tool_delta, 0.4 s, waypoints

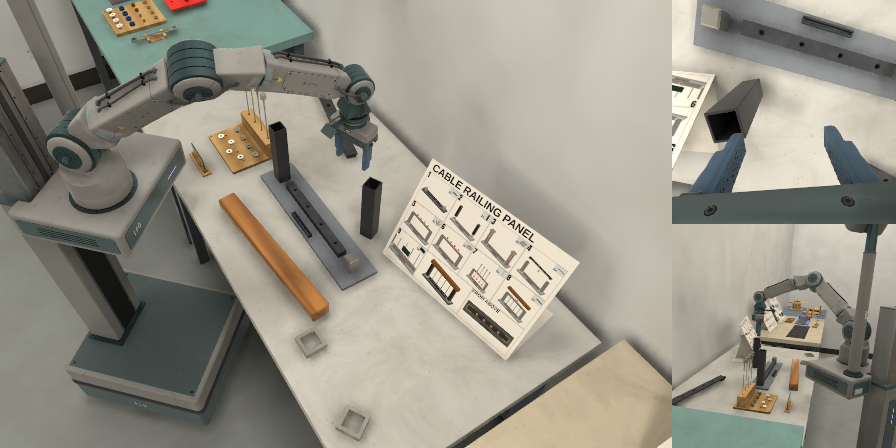R 42 969 1010, 0 100 1, -78 -1 62, 71. Base. Camera 1220, 0 77 63, 100 0 0

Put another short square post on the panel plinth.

R502433524501500491500 B500500500
